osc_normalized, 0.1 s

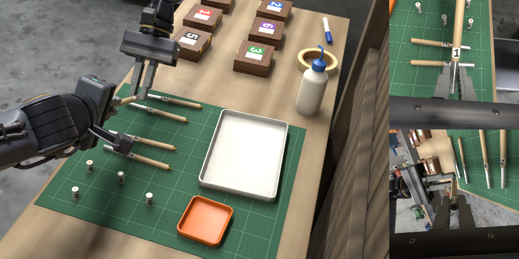R 490 180 151, 0 87 -50, -15 -49 -86, 11. L 489 301 90, 0 -67 -74, -100 0 0, 11. Camera 810 -440 717, -19 72 -66, 95 31 6

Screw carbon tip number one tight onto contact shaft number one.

[0.001, 0.002, 0.000, -0.005, 0.281, -0.165, 0.87, 0.000, 0.000, 0.000, 0.000, 0.000, 0.000, 0.99]
